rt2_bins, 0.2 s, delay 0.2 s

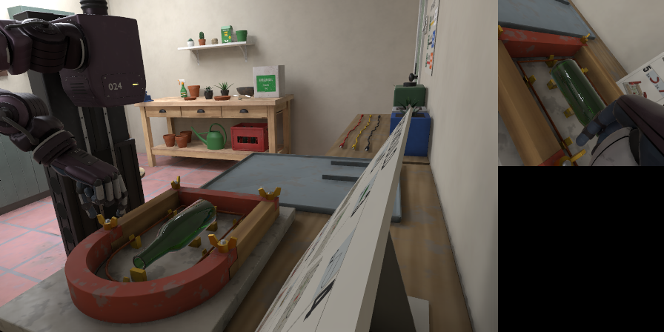R 393 -272 98, -1 0 -100, 83 56 0, 22, tips 13 15 105, 13 63 106, 5 37 62, -8 34 55, -18 33 49. Base. Camera 897 -550 321, -55 78 -29, 83 56 -6

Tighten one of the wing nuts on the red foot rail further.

0 134 147 152 127 128 180 187 128 128 128 128 128 128 128 128 128 128 128 128 128 128 128 128 128 128
